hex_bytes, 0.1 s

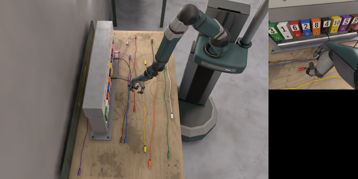R 9 1234 765, -15 76 -63, -84 24 48, 14, tips 17 26 107, 18 68 108, 6 44 74. Base. Camera 1340, 0 84 54, 100 0 0

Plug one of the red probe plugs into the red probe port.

7D97E48927E67C7726DA4800800800800800800800800800800800800
